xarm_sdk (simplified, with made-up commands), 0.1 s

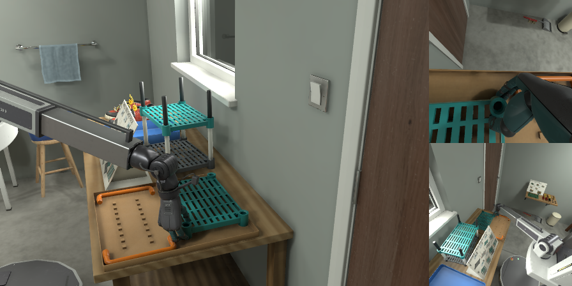R 738 -432 32, 39 44 -81, -34 -75 -57, 41, tips 15 18 122, 24 75 123, 6 74 122, -8 30 72, -18 31 65. Base. Camera 618 -1507 738, 19 91 -36, 98 -21 -2
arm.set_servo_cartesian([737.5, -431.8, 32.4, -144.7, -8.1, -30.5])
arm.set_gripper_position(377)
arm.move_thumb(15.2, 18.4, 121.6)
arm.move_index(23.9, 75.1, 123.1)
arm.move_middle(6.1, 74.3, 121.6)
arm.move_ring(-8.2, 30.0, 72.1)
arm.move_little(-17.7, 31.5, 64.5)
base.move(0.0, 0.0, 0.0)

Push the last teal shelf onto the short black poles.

arm.set_servo_cartesian([739.5, -429.7, 39.0, -143.6, -8.4, -30.6])
arm.set_gripper_position(223)
arm.move_thumb(15.1, 24.7, 120.6)
arm.move_index(23.6, 73.1, 122.9)
arm.move_middle(6.0, 72.4, 121.8)
arm.move_ring(-8.5, 29.6, 71.7)
arm.move_little(-17.0, 31.7, 65.0)
